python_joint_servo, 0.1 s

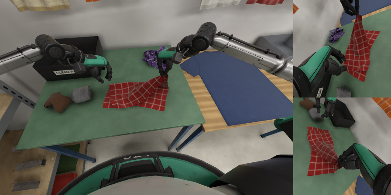R joints 55 60 -59 117 66 -61 13, 457 -146 1050, 0 0 -100, 77 64 0, 0, tips 15 41 125, 24 49 125, 6 53 126, -10 43 57, -21 41 52. L joints 74 57 -81 109 79 -51 0, 471 119 1035, 0 0 -100, -62 79 0, 14, tips 15 -32 125, 25 -61 126, 7 -61 126, -10 -40 63, -21 -39 57. Torso joints 376. Base. Head -9 54. Camera 81 -11 1423, 56 -9 -83, -15 -99 0
right.servo_j([0.960, 1.051, -1.025, 2.050, 1.153, -1.058, 0.234])
right.gripper.move(0.000)
right.move_thumb(0.015, 0.041, 0.125)
right.move_index(0.024, 0.049, 0.125)
right.move_middle(0.006, 0.053, 0.126)
right.move_ring(-0.010, 0.043, 0.057)
right.move_little(-0.021, 0.041, 0.052)
left.servo_j([1.286, 0.990, -1.413, 1.903, 1.384, -0.888, -0.005])
left.gripper.move(0.014)
left.move_thumb(0.015, -0.032, 0.125)
left.move_index(0.025, -0.061, 0.126)
left.move_middle(0.007, -0.061, 0.126)
left.move_ring(-0.010, -0.040, 0.063)
left.move_little(-0.021, -0.039, 0.057)
torso.move(0.376)
base.move(0.000, 0.000, 0.000)
head.move(-0.150, 0.950)

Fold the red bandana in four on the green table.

right.move_thumb(0.016, 0.051, 0.122)
right.move_index(0.022, 0.044, 0.124)
right.move_middle(0.006, 0.049, 0.124)
right.move_little(-0.021, 0.041, 0.053)
left.servo_j([1.224, 0.976, -1.447, 1.925, 1.262, -0.827, 0.085])
left.gripper.move(0.037)
left.move_thumb(0.015, -0.021, 0.124)
left.move_index(0.024, -0.073, 0.126)
left.move_middle(0.007, -0.073, 0.125)
left.move_ring(-0.010, -0.040, 0.064)
left.move_little(-0.021, -0.039, 0.059)
